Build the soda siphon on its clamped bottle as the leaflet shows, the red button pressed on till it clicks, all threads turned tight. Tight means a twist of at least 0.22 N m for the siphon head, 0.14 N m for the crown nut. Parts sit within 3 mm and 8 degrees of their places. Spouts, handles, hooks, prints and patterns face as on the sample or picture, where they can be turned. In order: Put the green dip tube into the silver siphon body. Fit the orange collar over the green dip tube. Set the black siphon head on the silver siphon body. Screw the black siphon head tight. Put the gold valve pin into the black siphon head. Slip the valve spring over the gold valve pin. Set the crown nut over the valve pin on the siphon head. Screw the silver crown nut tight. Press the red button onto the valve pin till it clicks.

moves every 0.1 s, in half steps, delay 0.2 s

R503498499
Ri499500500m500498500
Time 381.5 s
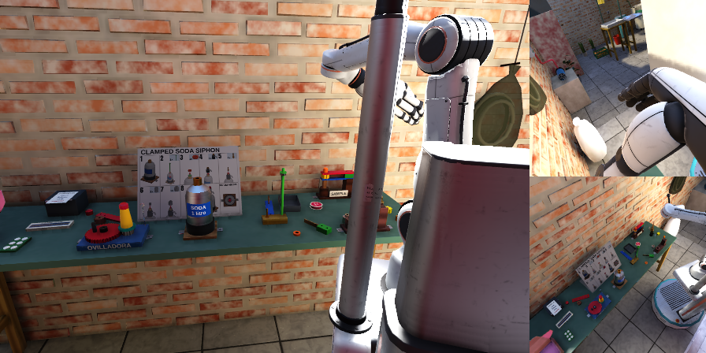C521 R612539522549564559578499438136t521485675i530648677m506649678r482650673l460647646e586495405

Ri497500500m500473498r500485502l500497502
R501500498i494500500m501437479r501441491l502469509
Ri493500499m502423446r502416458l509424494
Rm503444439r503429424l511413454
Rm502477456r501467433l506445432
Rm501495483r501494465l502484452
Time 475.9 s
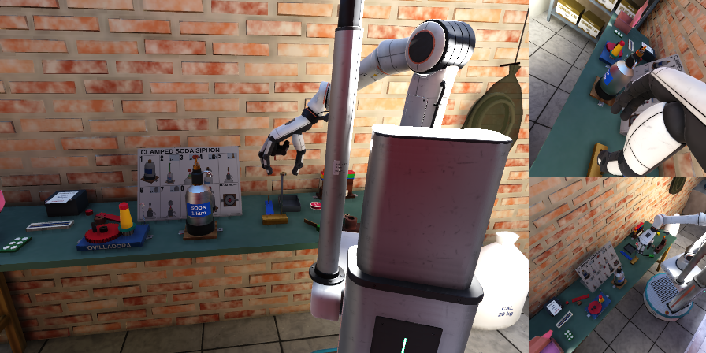C521 R517591504495600498400495500069t522521677i534611678m509612678r486557594l470556584e587495419

R598542527499500496500
R598546529
R593548530
R593552532
R590552533
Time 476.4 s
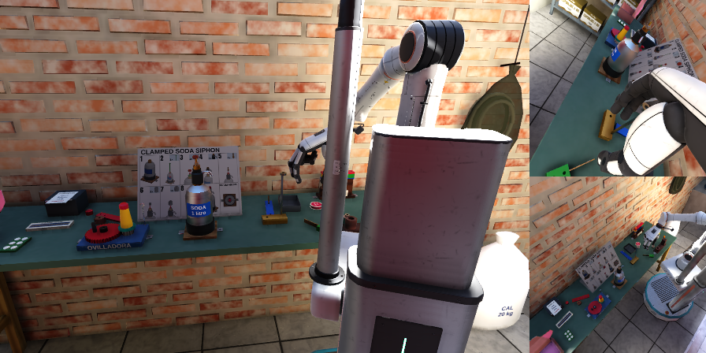C521 R543601511495600499400495501069t522521677i534611678m509612678r486557594l469556585e584494423

R590556535
R585560536
R583564535501500496500
R578568531
R563566526501500496500
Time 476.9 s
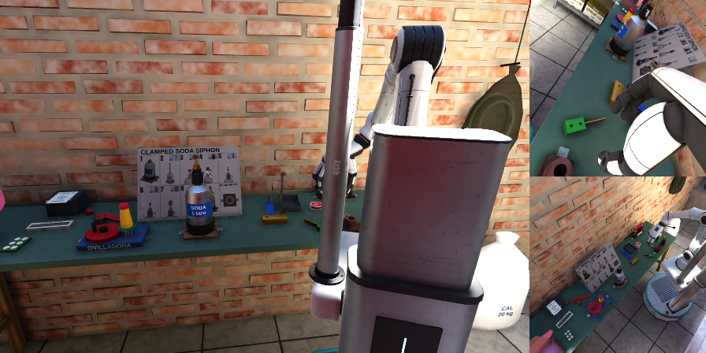C521 R567616519495600499400495501069t522521677i534611678m509612678r486557594l469556585e586495442

R546560520
R528546512
R513532505
R504514501
hold
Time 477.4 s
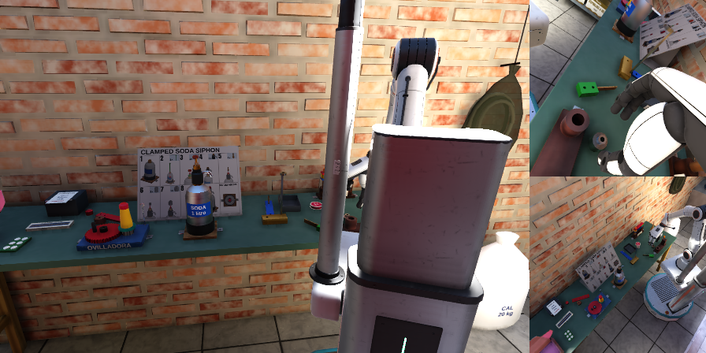C521 R582633525496600498400496501069t522521677i534611678m509612678r486557594l469556585e594500459

hold
hold
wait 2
R499498497
hold
hold
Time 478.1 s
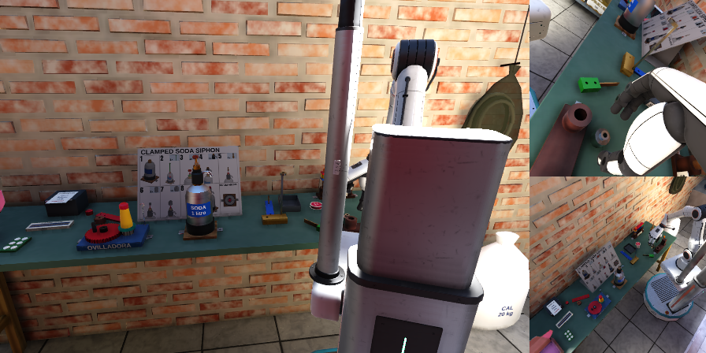C521 R582635525497600499400497501069t522521677i534611678m509612678r486557594l469556585e594500460

hold
R501514498t500505500i500494500m500494500
R501530498t500511500i500488500m500489500
R501544496t500512500i500488500m500488500
R501546496t500511500i500487500m500488500
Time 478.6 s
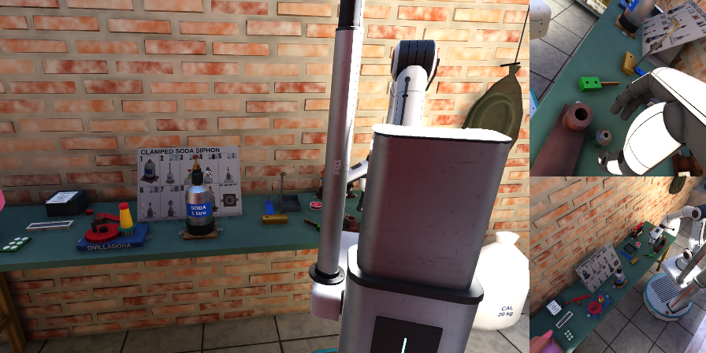C521 R582637525497600499400497501063t522524677i534608678m509609678r486557594l469556585e594500460

R501536498t500510500i500487500m500488500
R501522498t500510500i500487500m500488500
R501508498t500510500i500494500m500489500
Ri500497500m500495500
Rt500504499i499496499m500498499r500500499
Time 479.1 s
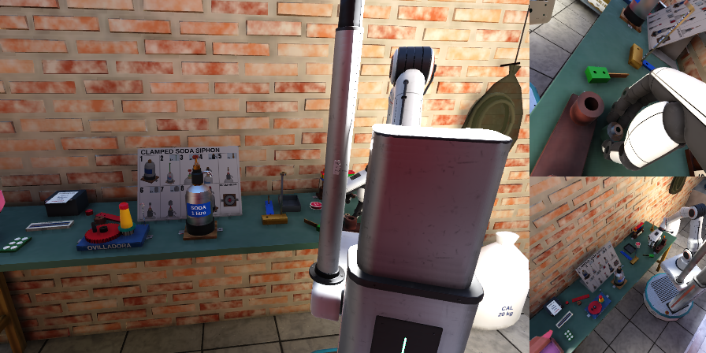C521 R582646525497600499400497501027t522540677i534588679m509589678r486557594l469556585e597504467

R501500498t501513495i498491497m499494496r500501496l501500497
Rt502522493i498487496m499489495r500500496l501501496
Rt502525492i498486495m499489495r500500496
Rt502525493i498486496m500489496r500500496l501501496
Rr500500496
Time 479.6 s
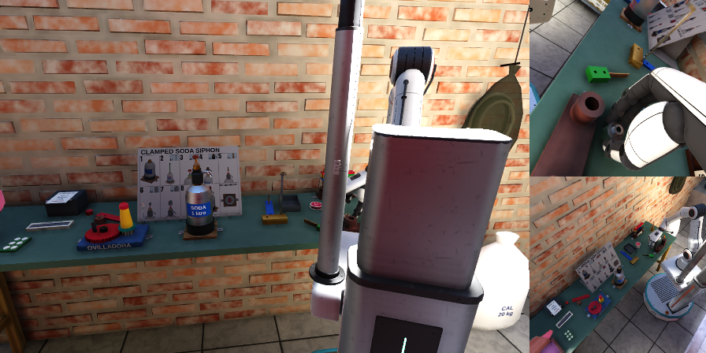C521 R582646525497600499400497501024t521542676i534586678m509587677r486557590l470556581e597504467

Rr500501496l501501497
Rr500501496l500501497
hold
Rt503525492r500501496l500501497
R501498498
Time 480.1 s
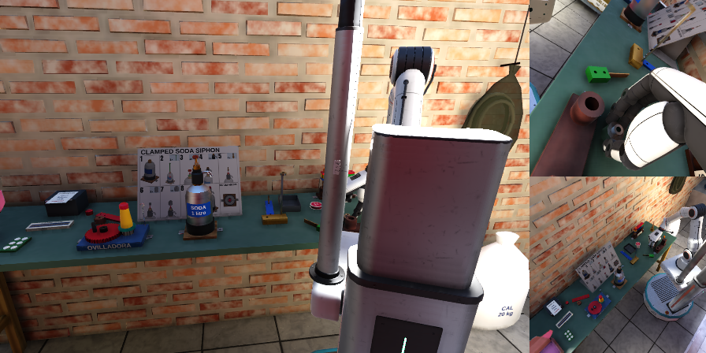C521 R582646525497600499400497501023t521542676i534586678m509587678r486558585l470558576e597504467

R501488498r500501497l500501497
R499474497i497486495r499502498
R493456496500496500500
R484442490500492500500
R467430480500486500500r500501499
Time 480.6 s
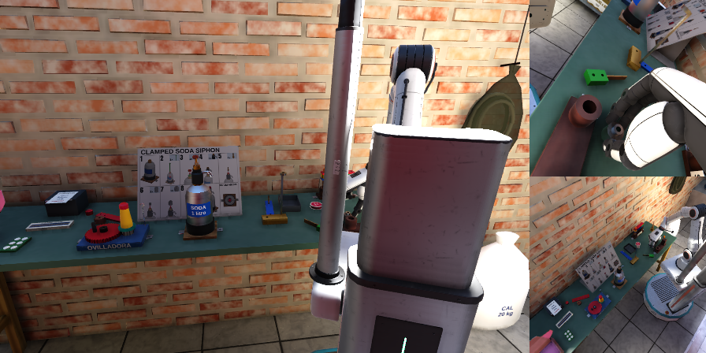C521 R581641525497600499400497500023t521542676i534586678m509587678r486560580l469559573e595502464

R449424470501484503500
R436424463501482503500
R430428459499480502500
R426432458499478502500
R423436459499478502500
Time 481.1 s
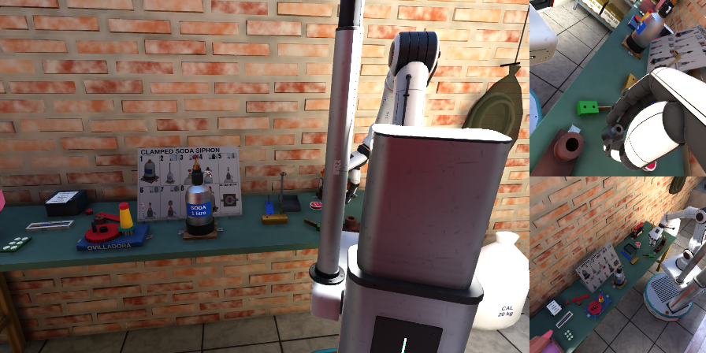C521 R569623518497600501401497486023t521542676i534586678m509587678r486561580l469559572e589497450

R419438459499476504500
R418442461497476503500
R412444466497476503500
R410446471499476504500
R408450479499476504500
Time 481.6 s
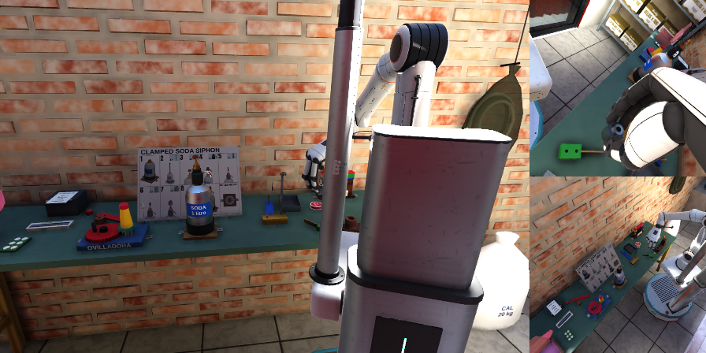C521 R545605507497600500407497463023t521542676i534586678m509587678r486561580l469559572e584494433

R402454483497476503500
R398458488497476501500
R400462495499476502500
R397466498499476504500
R396470500499476504500
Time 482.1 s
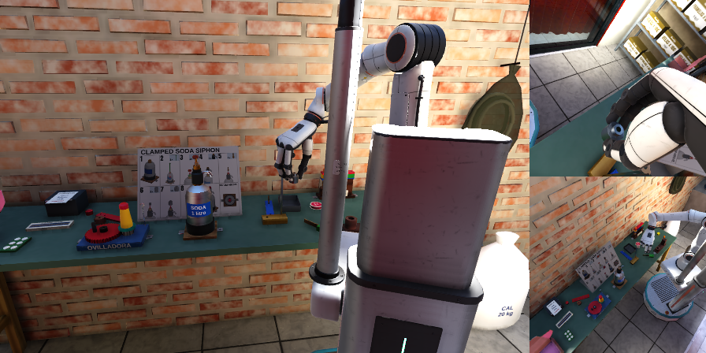C521 R519593503498600499418498443023t521542676i534586678m509587678r486561580l469559572e581494437

R396470500499476502500
R398468501499476502500t504525492
R398468501499478502500
R397468498499478502500
R398470497497480501500
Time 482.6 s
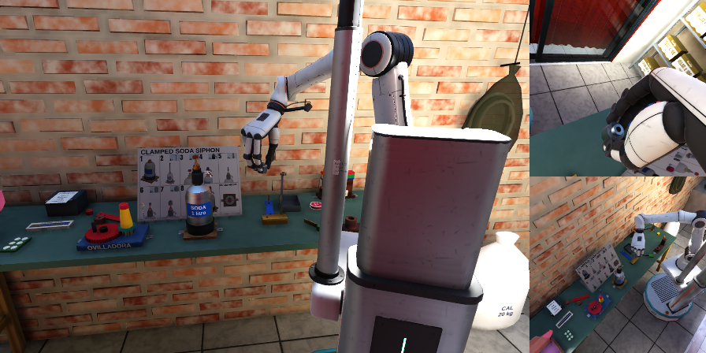C521 R494586504499600498432498427023t521542676i534586678m509587678r486561580l469559572e572497449

R396468496497480501500
R399470497500480500500
R399468497500480500500
R408474496500484500500
R417478497500486500500
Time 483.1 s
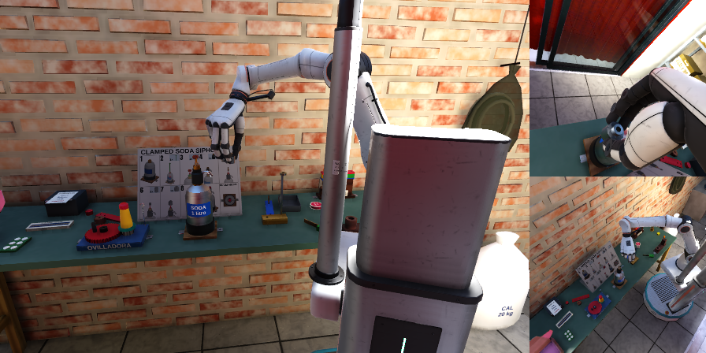C521 R466577504502600496448498415023t522542676i534586678m509587678r486561580l469559572e553506462

R429480497500488500500
R441486499499492502500
R450490498499494502500
R458494498500494500500
R466502499
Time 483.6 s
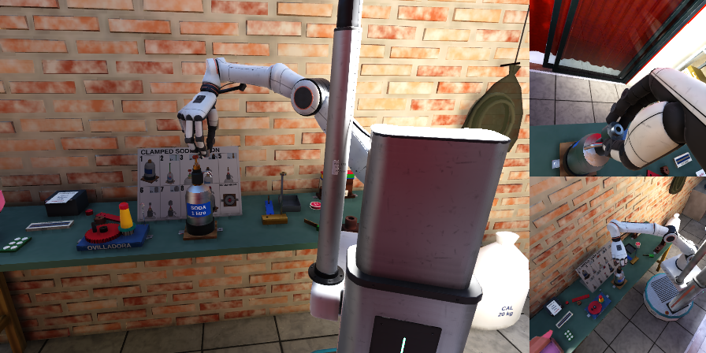C521 R445572504503600496458498409023t522542676i534586678m509587678r486561580l469559572e533524473

R481508500502498501500
R494504500
R501498498499498502500
hold
hold
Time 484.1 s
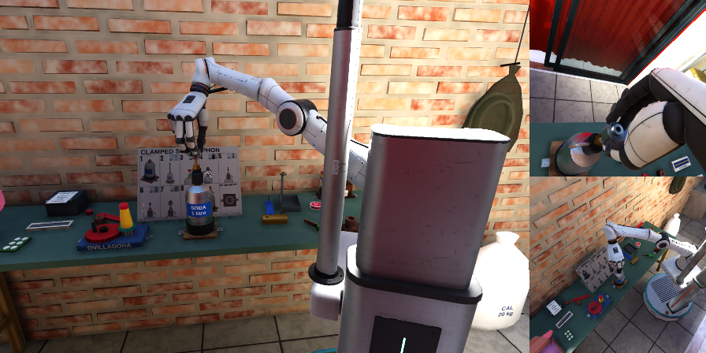C521 R439572504503600496461498408023t522542676i534586678m509587678r486561580l469559572e523540478

R503506497
R501512496
R501514496
R503516499
R503516499
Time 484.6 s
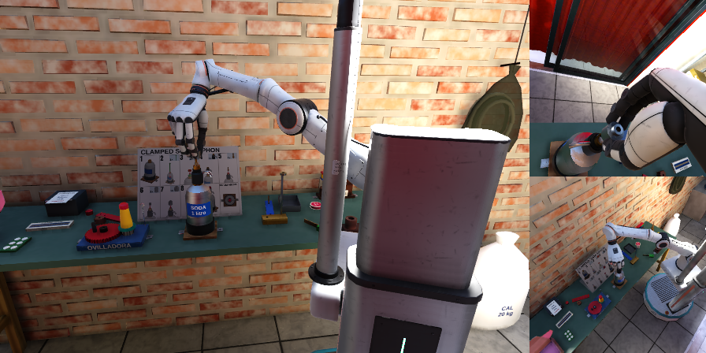C521 R438575503503600496461498408023t522542676i534586678m509587678r486561580l469559572e524538477

R503518499
R503516499
R503514499
R503510499
R503508499
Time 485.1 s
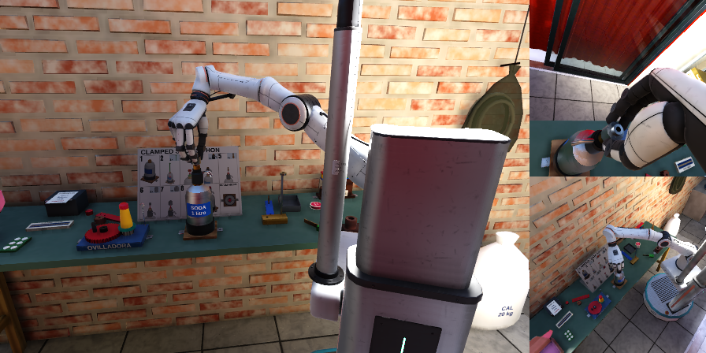C521 R438580503503600496461498408023t522542676i534586678m509587678r486561580l469559572e525535476

hold
R503500497
R503502497
R503504499
hold
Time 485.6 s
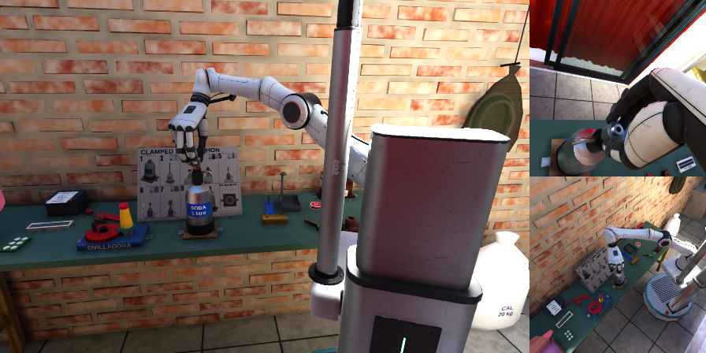C521 R439581503503600496461498408023t522542676i534586678m509587678r486561580l469559572e526534476

R503504499
hold
hold
R503502499500514500500t503526492i497484495m499488495
R503502499500530500500
R503502499500544500500
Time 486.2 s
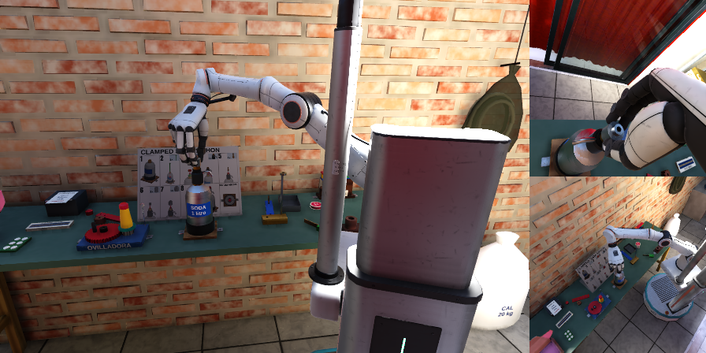C521 R438581503503600496457498410023t522542676i534586678m509587678r486561580l469559572e527532475

R502502501500554500500
R502502501501566503500
R504502501501574503500
R502498501503578503500
R502498501503578503500
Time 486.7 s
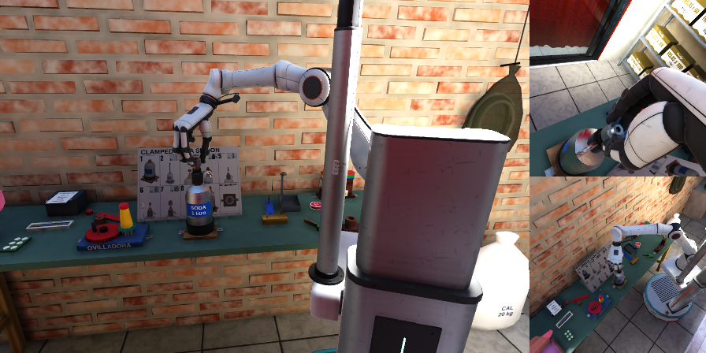C521 R439582503503600495422499438023t522541676i534586679m508586677r486561580l469559572e538517467

R502498501503574503500
R502498501503570503500
R500498500503562503500
R502498501504554501500
R502498501502552501500t503528491m500491496
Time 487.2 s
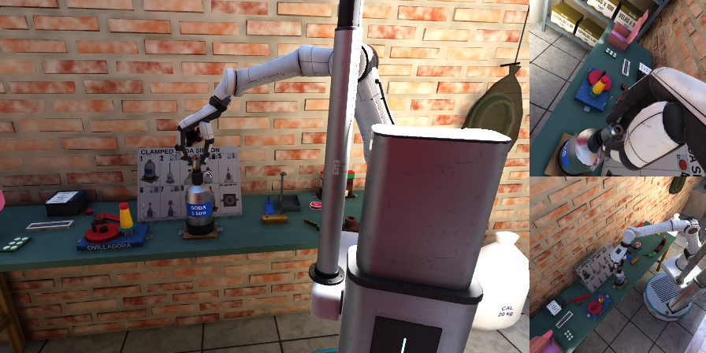C521 R439582504500600495400500502023t522541677i534585678m508585677r486561580l469559572e554502452

R500498500502552501500
R500498500504550501500
R500498500504548499500
R500498500503548499500
R500498500502548501500
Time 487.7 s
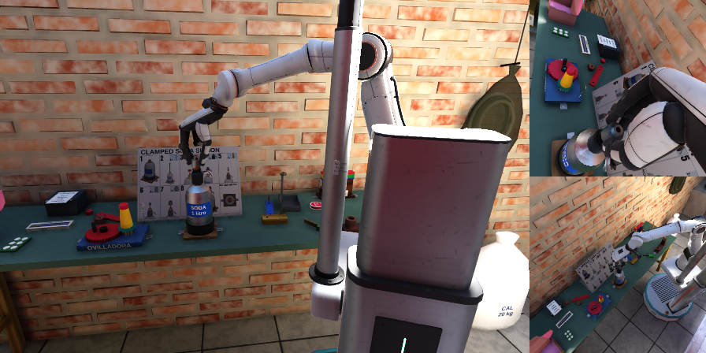C521 R439582504498600496413500549023t522541676i534585678m508586677r486561580l469559572e560499444

R502498501502552501500
R500498500501556498500
R500498500501556498500
R502498501503564499500
R502498501503578499500
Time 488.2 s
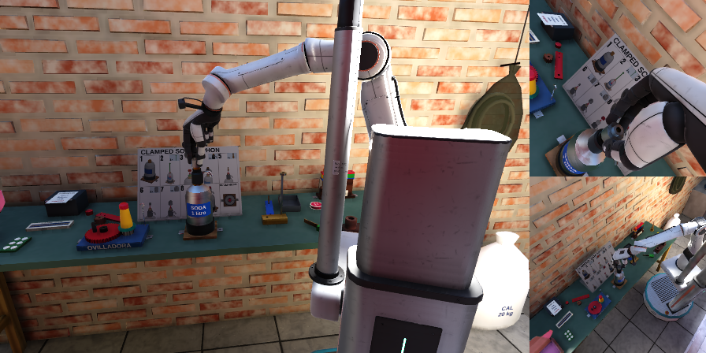C521 R439582504497600498451500587023t521541676i534585678m508586677r486561580l469559572e557499441

R501498503501588496500i497485494
R501498503501584496500
R502498501501580498500
R502498501501576498500
R501498503499570497500
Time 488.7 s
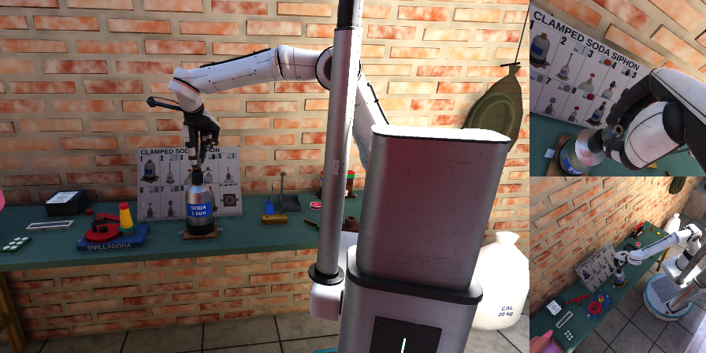C521 R439582504497600502517499599023t521541676i534585678m508586677r486561580l469559572e543505442

R501498503499566497500
R503498503499560497500
R504498501501550498500
R504498501501542498500
R504498501498532499500
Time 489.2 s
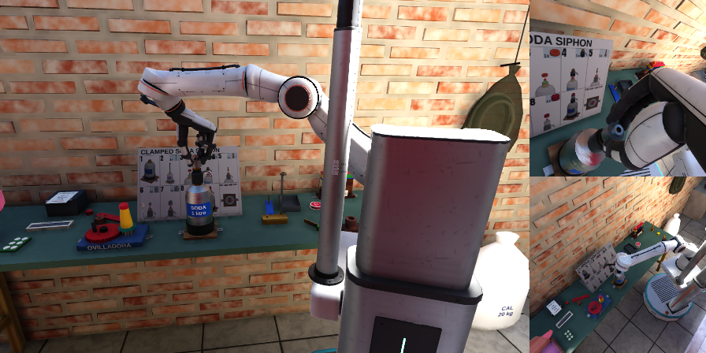C521 R439582504499600504574498567023t520541676i534585678m508586677r486561580l469559572e519525448

hold
hold
R504498501
hold
Rt503514496i498492497m500495498
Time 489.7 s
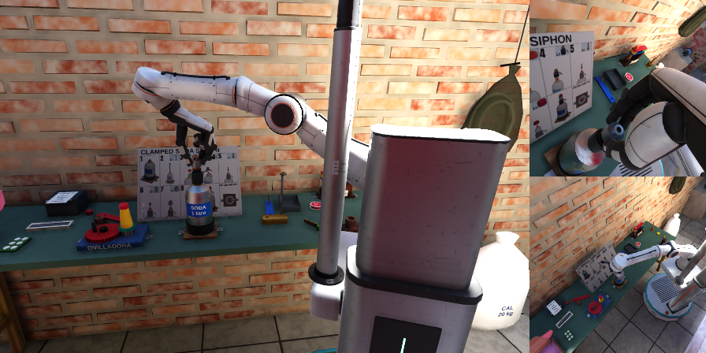C521 R439582504500600503582498557023t520542676i534585678m508587677r486561580l469559572e514533450

R504498501500496500500t501500500i500499500m500499500
R504498501500484500500t500499500i500501500m500501500
R504498501500468500500t500499500i500502500m500502500
R504498501502458501500t500499500i500502500m500503500
R502498501502448501500t499499500i500503500m500503500
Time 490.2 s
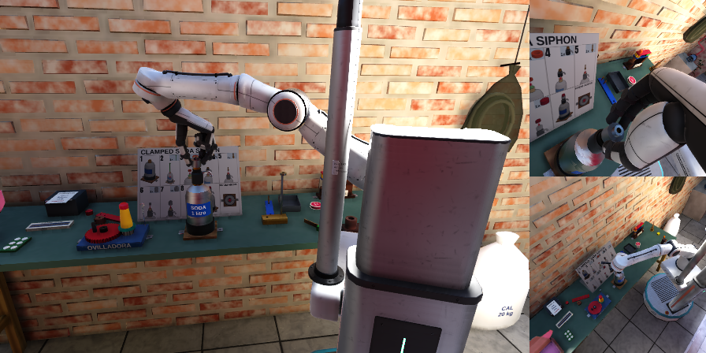C521 R439582504500600503577498563027t520539677i534586678m508588678r486561580l469559572e515530450

R503498499499440502500t500493500i500511500m500509500r500500504l501498504
R503496499499436502500r500498505l500498504
R503496499501428503500m500507500r500497510l501497508
R503496499501422503500t501501500l500499505
R503496499499418504500t501503500r500500505l501500505
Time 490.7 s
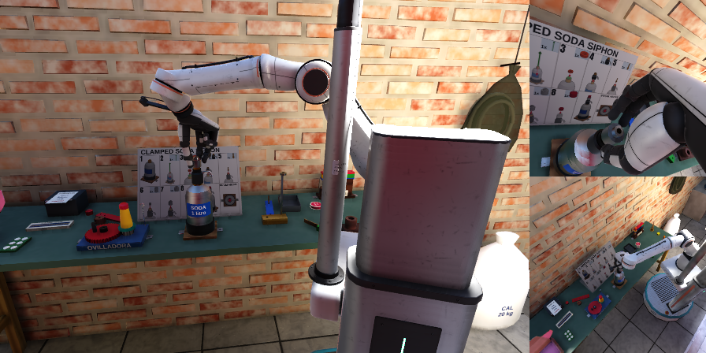C521 R439582505500600502534498594044t521532677i534597678m508597677r486559584l469557576e531513444

R502496501499416504500r500500503l501500502
R502498501501416503500r500500503l501500502
R503496499501426503500l500500502
R504496499499436504500r500499502l500500502
R504498501499440504500
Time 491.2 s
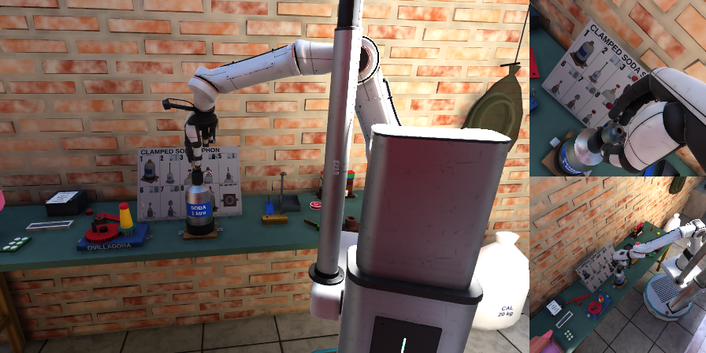C521 R439583504499600499458500591043t521534677i534598678m508599678r486558592l470556582e553501441

R503498503501444504500l501499501
R501496503501450504500
R504498501499454502500
R502498501497452501500
R502498501497452501500
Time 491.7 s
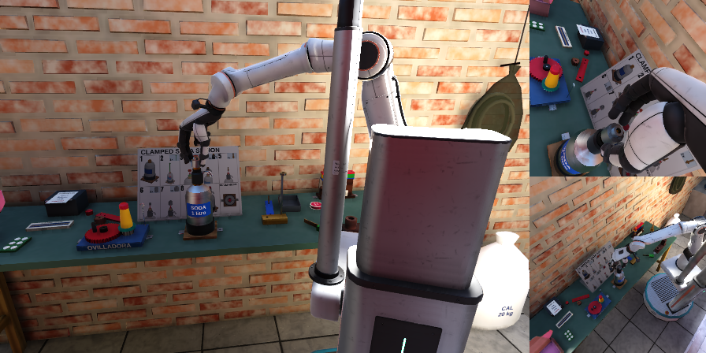C521 R439582504499600498418500557043t521534677i534598678m508599678r486557594l470555584e560498442

R502498501499452502500
R502498501499450502500
R503498499497450501500
R503498499497446501500
R503500499498438499500
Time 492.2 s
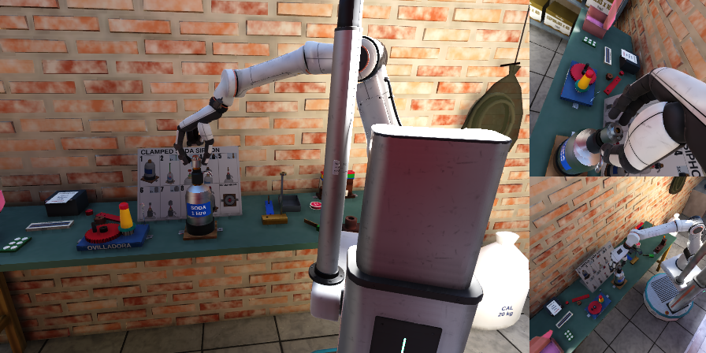C521 R438582504499600497400500509043t521534677i534598678m508599678r486557594l470555584e556501449

R500500500498430499500
R500500500498426499500
R503500499498424499500
R504500499496422499500
R503500499496430499500
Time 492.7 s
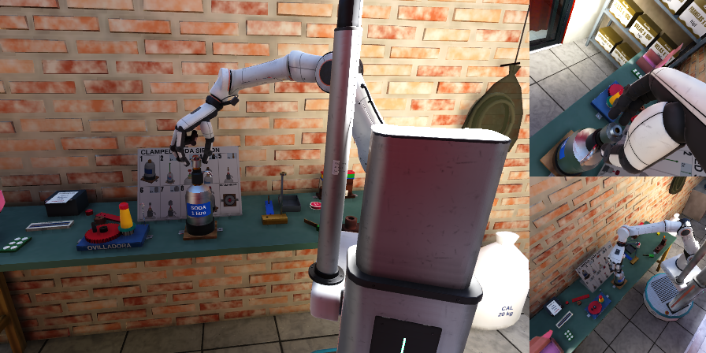C521 R438582503501600497412500453043t521534677i534598678m508599678r486557594l470555584e547508459

R503500499496438499500
R503500497497444497500
R503500497499452497500
R503500497499462497500
R503500497499470496500
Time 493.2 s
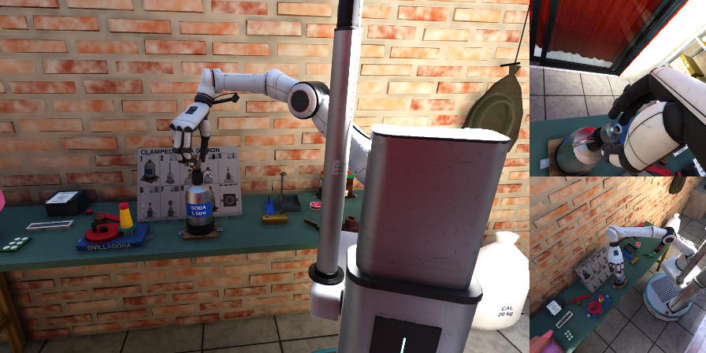C521 R438582504502600497453498411043t521534677i534598678m508599678r486557594l470555584e531526473

R503502497499476496500
R504504493497484497500e458598524
Re476560513
hold
R506500494
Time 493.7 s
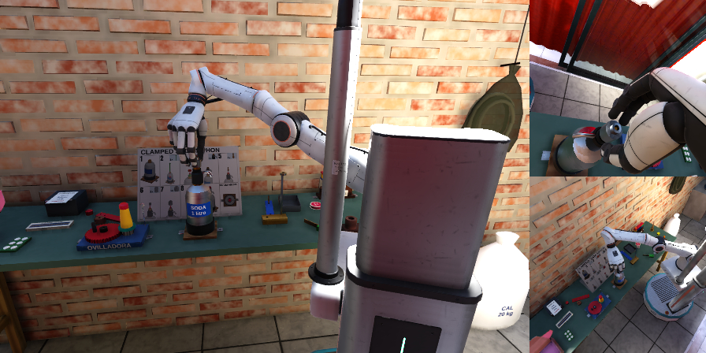C521 R438581504503600497475498403043t521534677i534598678m508599678r486557594l470555584e519548480

hold
R505498498502500501500t500505500i500495500m500496500e506480494
R508498501504502501500t500511500i500489500m500490500e522438484
R507498498504506506500t500512500i500488500m500489500e536410474
R503498497502508507500t500511500i500493500m500489500
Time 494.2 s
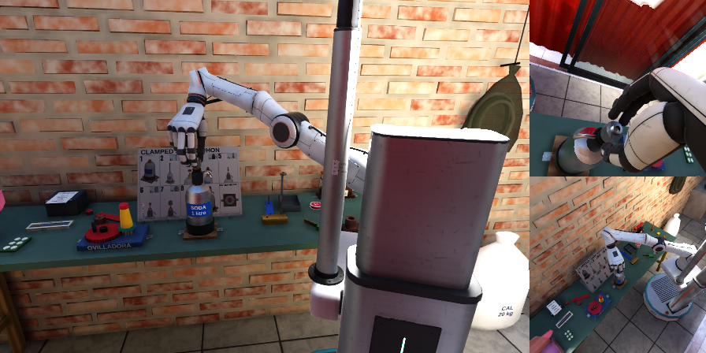C521 R438582504503600497474498403038t522537677i534596678m508597678r486557594l470555584e519549480

R503498497501506504500t500501499i499498499m501500500
R503500499502506501500t501511496i499496498m500498498r500501498l500500499
R503500499502512501500t502521493i498491497m500493496r500500496l500500496
R501498498499530502500t503528491i498486496m499488495r500500496l501501496
R501496498499548502500r500500496l501501496
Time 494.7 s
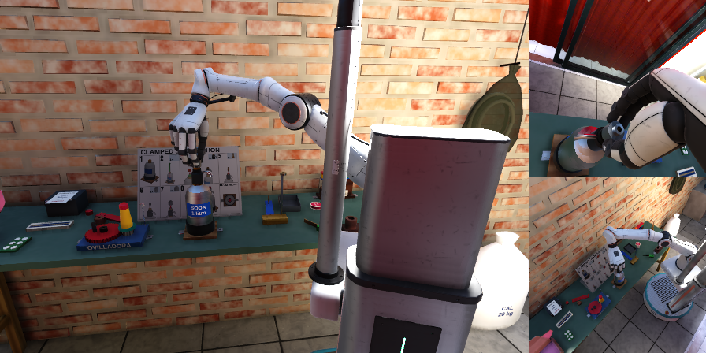C521 R439582504502600499468500405025t521542677i534588678m509590678r486557593l470555584e525535475

R501496496501560503500t504527491r500500496l501501496
R501496496501570503500r500500496
R501496498501574503500r500501496l500501497
R501496498501578503500r500501496l500501497
R501496498503582503500
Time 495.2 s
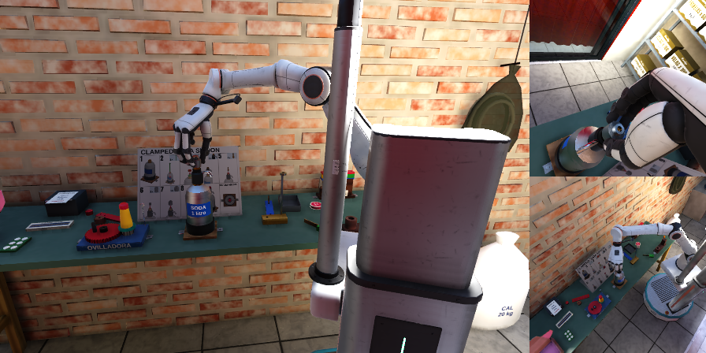C521 R439582503503600498421501439023t521543676i534587678m508588677r486557586l470557577e542513464

R501496498503578503500r499501496l500501497
R501496498503566503500
R501496498503562503500
R501496498504560501500r500502498l500501499
R501496498504554499500
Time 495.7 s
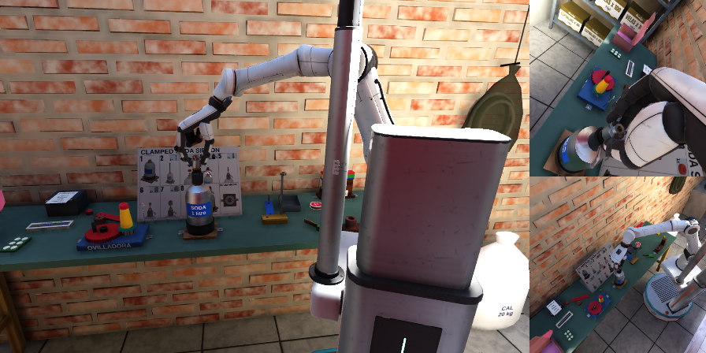C521 R439583503502600497400502497023t521543676i534587678m508588677r486558581l469558573e553503452

R501496498504550499500
R501496498502550501500i497487496r499502499
R500496500502548501500
R500496500503548499500
R500496500503550499500
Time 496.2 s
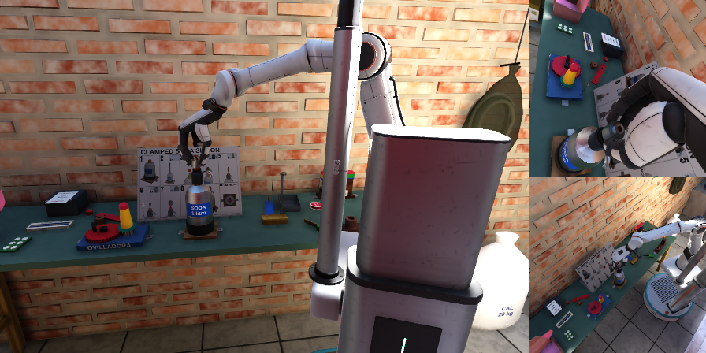C521 R439583503501600498411502546023t521544676i534588678m508589677r486561579l469559572e559499444

R500496500503550499500
R500496500503556499500
R500496500503566499500
R500496500501572496500
R499496502501578496500
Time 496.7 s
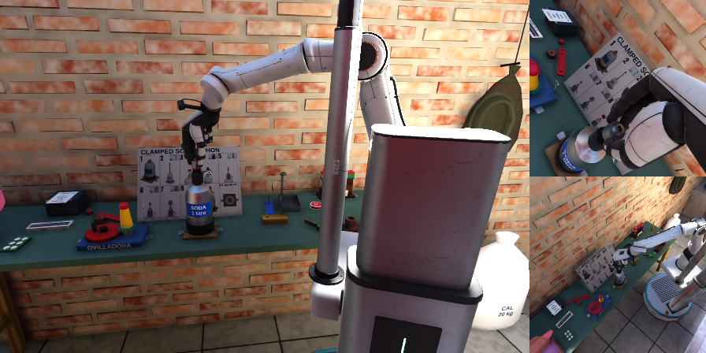C521 R439583503500600498445501583023t521544676i534588678m508589677r485561579l469559572e557499441

R499496502501584496500
R501496503501584498500
R501496503501582498500
R501496503501578496500
R501496503499570496500
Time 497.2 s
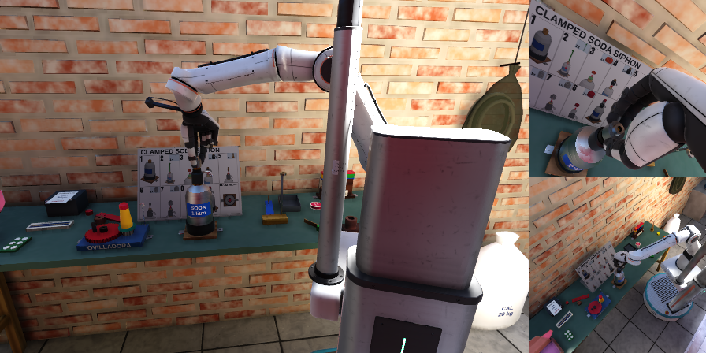C521 R439583504499600500524501597023t521544676i534588678m508589677r485561579l469559572e537509443

R503496503499560497500
R503496503499556497500
R503496503499550497500t505527491
R506496502498546499500
R508498501500540500500
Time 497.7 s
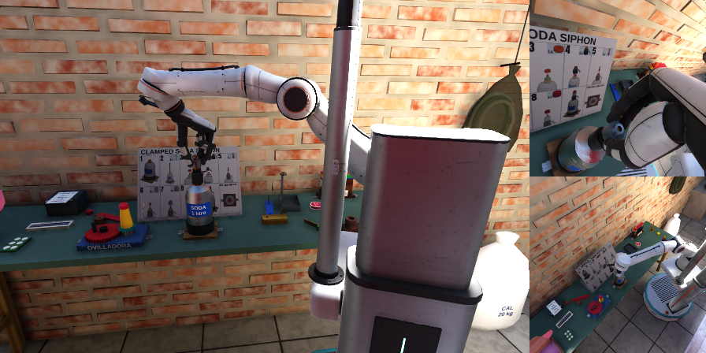C521 R439582504501600500569499572023t521544676i534588678m508589677r485561579l469559572e521523447

R508500501499528502500
hold
hold
hold
R506498502t502514496i499493498m500495498
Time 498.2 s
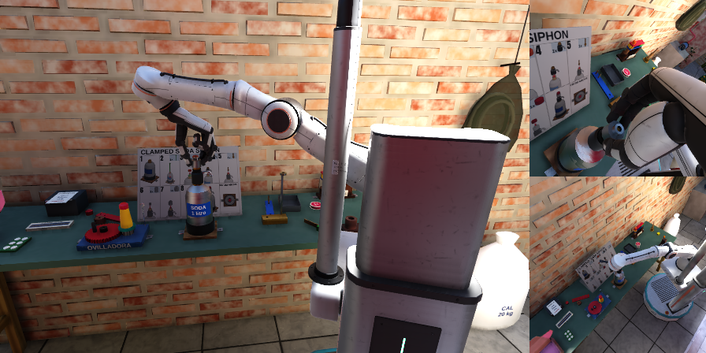C521 R439583504500600500585500553023t522543676i534588678m508588677r485561579l469559572e511536452

R506498502500498500500t499500500i500499500m500501500
R504496501499486497500t500499500i500501500
R502496501499472497500t500499500i500502500m500502500
R502498501500462500500t500500499i500503500m500502500
R503496499501454503500t499499499i500503500m500503500
